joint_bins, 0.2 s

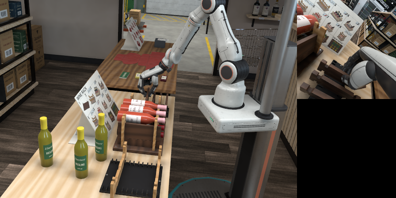R joints 60 26 125 84 29 -135, 412 -388 120, 2 0 -100, 95 -30 2, 6, tips 21 53 175, 32 79 178, 9 80 176, -14 57 87, -30 57 78. Torso joints 584. Base. Camera 796 1380 897, -20 -89 -41, -98 19 6

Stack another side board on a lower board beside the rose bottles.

128 116 129 106 132 150 0 128 128 128 128 128 128 128 127 128 128 129 126 127 128 126 128 128 128 128
